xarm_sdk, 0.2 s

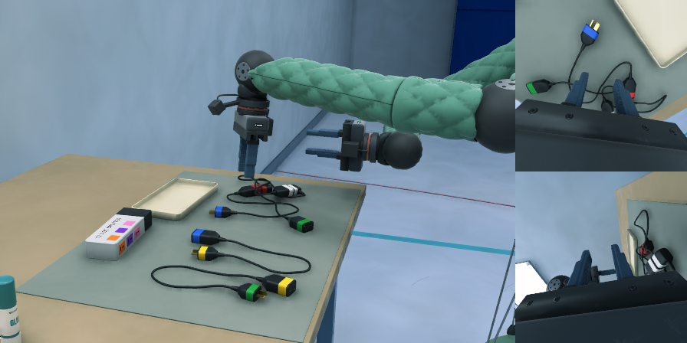R 695 434 118, 100 7 0, 0 0 -100, 34. L 793 608 89, 6 8 -100, 58 -81 -3, 42. Camera 369 1745 458, 32 -90 -29, -94 -34 2
right.set_servo_cartesian([694.8, 434.3, 118.2, -89.7, 0.0, -86.1])
right.set_gripper_position(262)
left.set_servo_cartesian([792.9, 607.7, 88.7, -178.3, -5.4, 35.2])
left.set_gripper_position(324)

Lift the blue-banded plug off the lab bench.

right.set_servo_cartesian([694.0, 434.5, 118.8, -89.8, 0.2, -86.3])
left.set_servo_cartesian([808.6, 635.9, 89.6, -178.7, -3.3, 26.3])
